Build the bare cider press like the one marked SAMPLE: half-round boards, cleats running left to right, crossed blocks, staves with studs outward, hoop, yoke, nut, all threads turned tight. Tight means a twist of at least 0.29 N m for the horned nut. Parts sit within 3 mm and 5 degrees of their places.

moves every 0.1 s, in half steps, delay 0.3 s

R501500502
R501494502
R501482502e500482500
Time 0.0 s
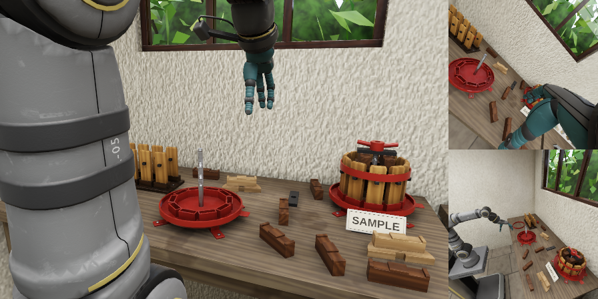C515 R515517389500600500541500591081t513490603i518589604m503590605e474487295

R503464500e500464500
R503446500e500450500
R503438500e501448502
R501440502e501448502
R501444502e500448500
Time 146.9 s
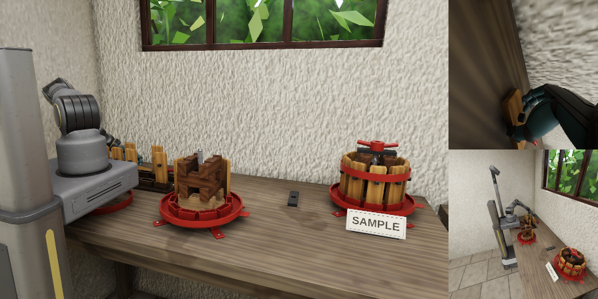C515 R398608576550579464559499581038t513512604i520564605m505562605e361521508

R503458500
R502438499501494507500t501519496i499490498m500490498
R499434496503488516500t500515497i499491498m500492498
R495436491505474530500t501517497m500491498
R492438488506462540500t501519496i499490498
R491444484503452550500t502522496i499489498m500490497
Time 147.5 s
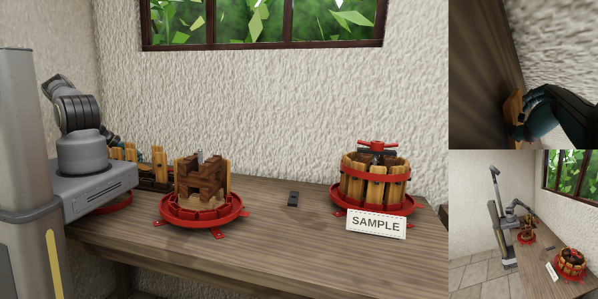C515 R399604576550579464559499581038t513513604i520564605m505562605e361517507

R491450484500448555500t502523495i499488498m500489496
R491456484497446558500
R491458487494444558500
R492460488493444553500e671442487
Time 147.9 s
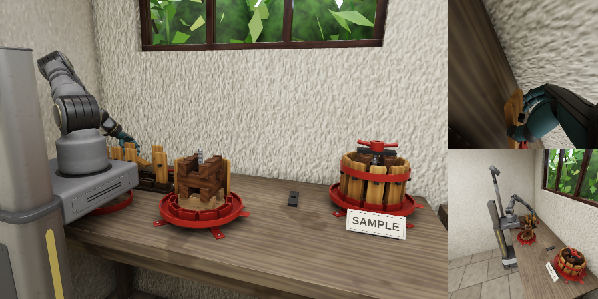C515 R397592575537590476540508591038t512512604i520564605m505561606e365497501

R495460488494444548500e665468486
R495464488492444546500e655492487
R494466487489442552500e657516491
R491466487486438557500e650540499
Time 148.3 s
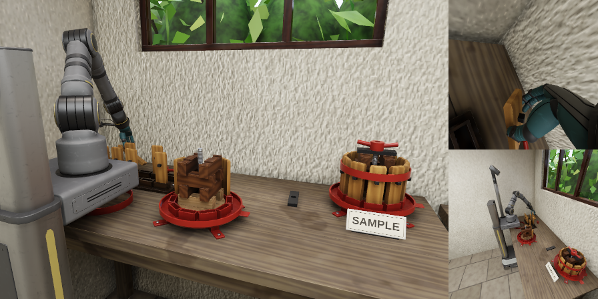C515 R394586572513597481504518598037t512513604i521563605m506561606e391481498

R490466485484436561500e633560507
R491466484483436563500
R493470482479438561500
R494474481475440556500
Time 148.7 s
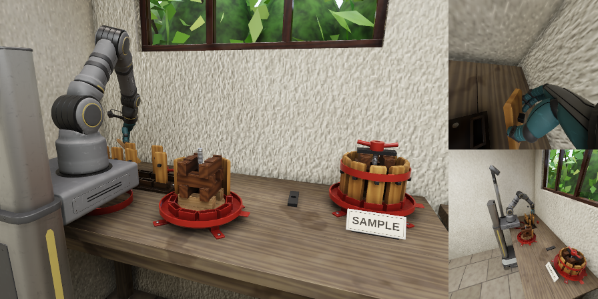C515 R392581569493597476465520592037t512513604i521563605m506561606e416482496

R493480480468442552500
R493486477466444546500t503522495m499489496
R495494476463450540500
R497504476467458532500
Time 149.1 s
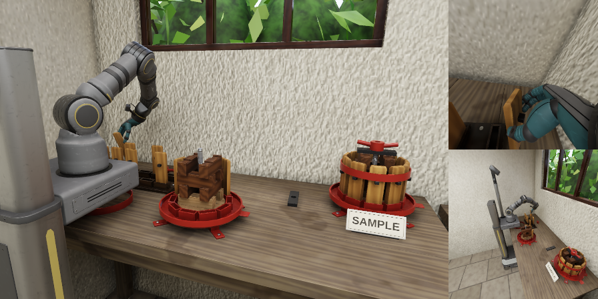C515 R390576566475589461432512573037t512513604i521563605m506561606e432495501

R500516482473470521500
R501524489484482512500
R500518494
R502510496497496503500
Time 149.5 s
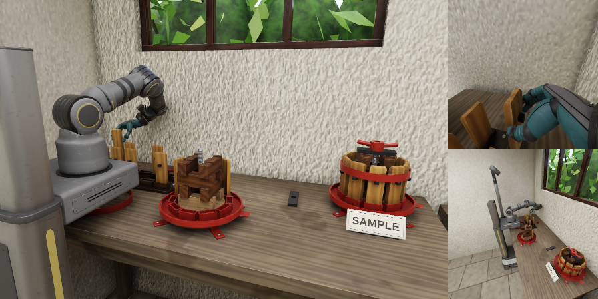C515 R388573561470568433410502543037t513513604i521563605m505561606e431513511

hold
R502500499
hold
R500498500502502499500
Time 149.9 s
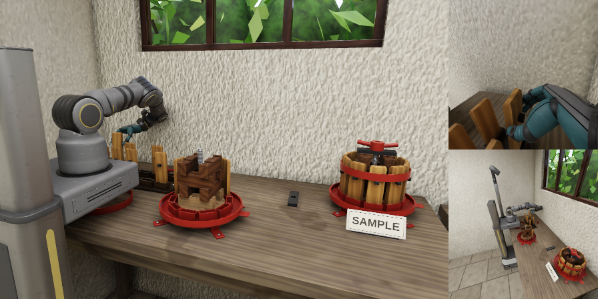C515 R388576559472562426406500535037t513513604i521564605m505561605e428520514

R500500497507504499500
R499500493513508500500
R501502492514508501500
R501502492513508500500
R500504494
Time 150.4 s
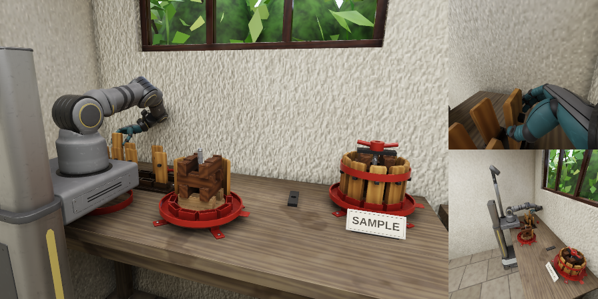C515 R388576559473562426406500535037t513513604i521564605m505561605e429520514

R500510497506504500500
R499522498
R500534500
R502538499
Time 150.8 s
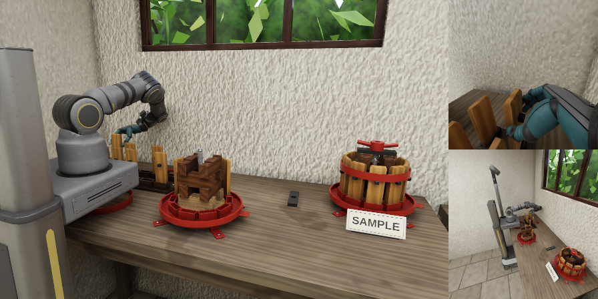C515 R388577558469568433408497540037t513513604i521564605m505561605e432515510

R502532499502500499500
R502520499
hold
hold
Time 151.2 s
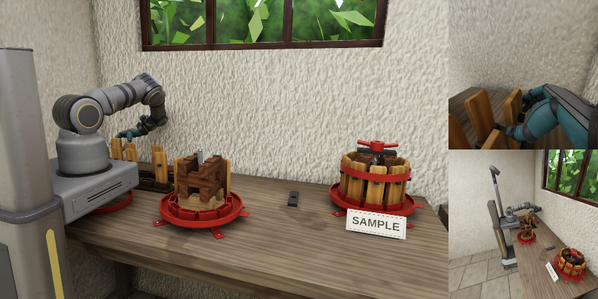C515 R388582558468568434408496540037t513513604i521564605m505561605e433518511

hold
R500498500t502515498i498492499m500493498
R500496500t500503500i500498500m500498500
Rt500499500i500501500m500501500
Rt500499500i500501500m500502500
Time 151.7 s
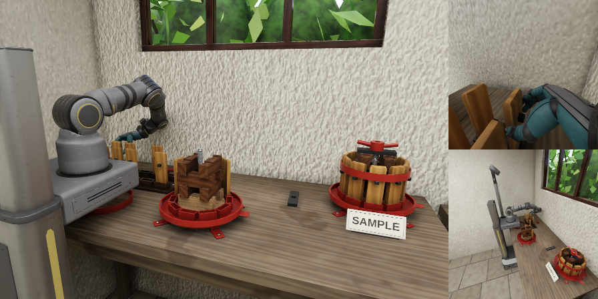C515 R388585558469569434408497540037t513513604i521564605m505561605e433519511

Rt500498500i500502500m500503500
R502496499t500498500i500502500m500503500
R502484499t500494500i500507500m500509500
R502470499t500495500
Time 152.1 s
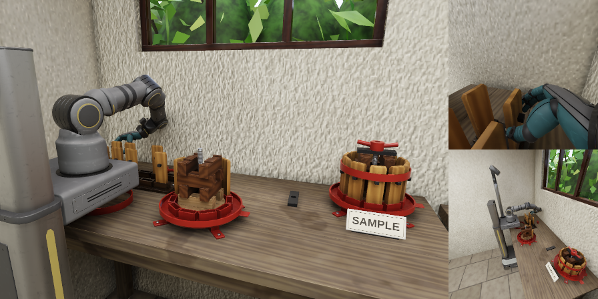C515 R388585558469569434408497540041t513511604i521565606m505562606e432519511

R500464500t500497500
R500464500
R500468500t500501500
R502472499
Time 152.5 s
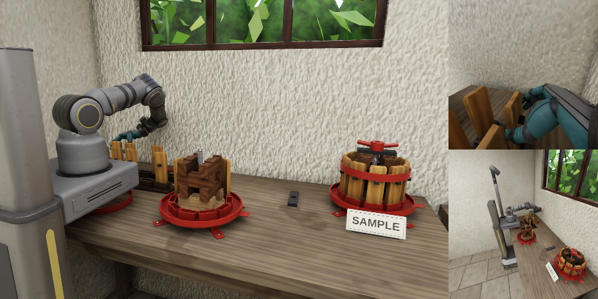C515 R388583558469569434408497540051t513506605i521571606m505569606e433517511

R503474500
R503476500500502500500i500499500
R503476503502504499500
R501478504503506497500
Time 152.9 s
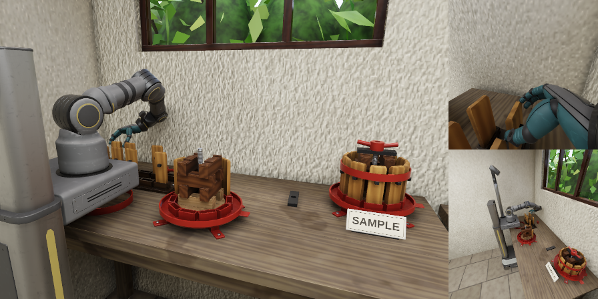C515 R388577558469569435408497540054t513506605i520573606m505572606e433514510

R501482504505508496500
R501484504505510496500
R502488506505510496500
R502490506505510496500
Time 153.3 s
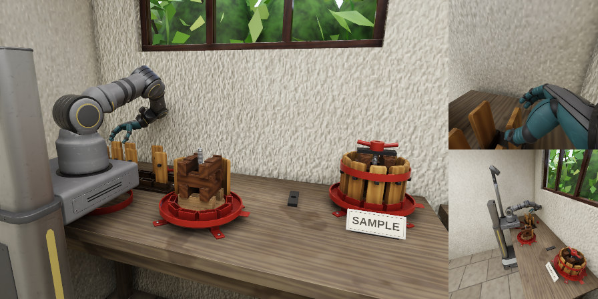C515 R388573558468569435409497542053t513507605i520572606m505572606e433511508

R502492506505510496500
R501492504506510495500
R502490506506512495500
R502492506508512493500t500503500i500499500m500497500
